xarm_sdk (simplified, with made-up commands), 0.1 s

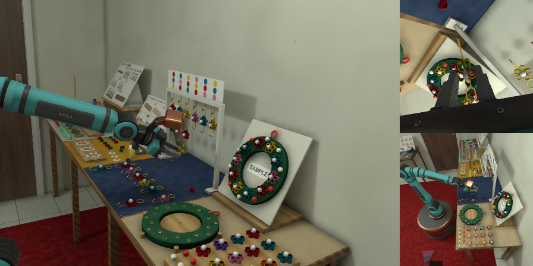R 678 -119 200, 86 -12 -49, 39 79 48, 26. Base. Camera 91 -1139 601, 54 80 -26, 84 -54 6
arm.set_servo_cartesian([677.6, -119.4, 199.8, 136.0, 46.6, 118.8])
arm.set_gripper_position(199)
base.move(0.0, 0.0, 0.0)

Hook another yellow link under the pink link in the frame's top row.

arm.set_servo_cartesian([716.1, -61.3, 202.1, 136.3, 53.7, 126.5])
arm.set_gripper_position(168)
base.move(0.2, -0.1, 0.0)
